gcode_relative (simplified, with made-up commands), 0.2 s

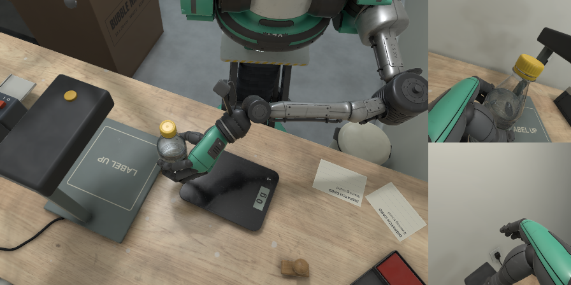R 400 -410 481, 88 0 -47, 16 -94 30, 96, tips 15 -12 123, 21 106 124, 4 106 125, -13 107 122, -28 104 102. L 479 -244 143, -10 -86 -49, -99 12 0, 47, tips 15 -6 124, 21 -66 125, 4 -70 125, -13 -73 122, -28 -68 109. Camera 761 -129 752, -47 -2 -88, -6 100 1

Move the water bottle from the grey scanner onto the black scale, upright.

T2 G91 G1 X6.0 Y45.8 Z4.0 A0.2 B0.3 C1.1 S31.9
